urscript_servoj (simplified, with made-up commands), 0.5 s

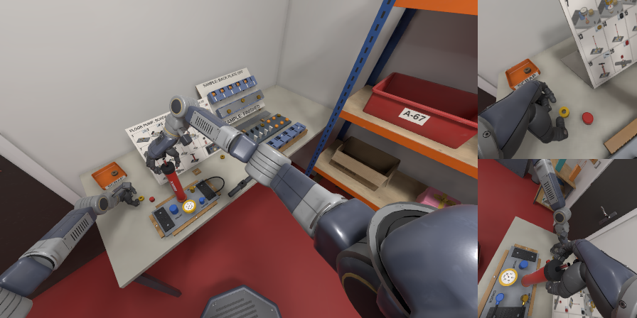R joints -8 73 -45 35 76 -81 -64, 583 94 1003, 0 0 -100, -10 99 0, 49, tips 15 15 125, 24 79 125, 6 79 125, -10 40 66, -21 38 59. L joints 45 55 -91 47 66 -25 27, 647 287 783, 8 -33 -94, -97 -24 0, 20, tips 17 -22 106, 17 -71 107, 7 -43 74, -10 -40 66, -21 -39 60. Torso joints 639. Base. Camera 110 -23 1499, 64 -21 -74, -31 -95 0
right: servoj([-0.1367, 1.2680, -0.7878, 0.6044, 1.3295, -1.4172, -1.1231])
right: rq_move(125)
right: set_thumb([0.015, 0.015, 0.125])
right: set_index([0.024, 0.079, 0.125])
right: set_middle([0.006, 0.079, 0.125])
right: set_ring([-0.010, 0.040, 0.066])
right: set_little([-0.021, 0.038, 0.059])
left: servoj([0.7822, 0.9595, -1.5915, 0.8210, 1.1571, -0.4334, 0.4718])
left: rq_move(202)
left: set_thumb([0.017, -0.022, 0.106])
left: set_index([0.017, -0.071, 0.107])
left: set_middle([0.007, -0.043, 0.074])
left: set_ring([-0.010, -0.040, 0.066])
left: set_little([-0.021, -0.039, 0.060])
set_torso([0.639])
set_base([0.000, 0.000, 0.0000])

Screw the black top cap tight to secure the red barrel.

right: servoj([-0.1339, 1.2633, -0.7883, 0.6157, 1.3250, -1.4135, -1.1093])
right: rq_move(181)
right: set_thumb([0.015, 0.020, 0.125])
right: set_index([0.024, 0.074, 0.125])
right: set_middle([0.006, 0.074, 0.125])
right: set_little([-0.021, 0.039, 0.059])
left: rq_move(203)
left: set_thumb([0.017, -0.023, 0.106])
left: set_index([0.016, -0.071, 0.107])
left: set_ring([-0.010, -0.040, 0.065])
